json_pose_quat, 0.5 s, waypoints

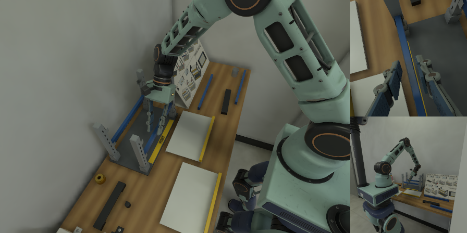R 516 63 939, -6 49 -87, 99 13 0, 28. Base. Camera 216 395 1564, 33 -53 -79, -87 -50 -3
{"arm": {"position": [0.516, 0.063, 0.939], "rotation": [0.193, -0.635, -0.728, -0.171], "gripper": 0.028}, "base": [0.000, 0.000, 0.000]}

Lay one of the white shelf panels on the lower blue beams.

{"arm": {"position": [0.482, 0.041, 0.967], "rotation": [0.194, -0.636, -0.727, -0.171]}}
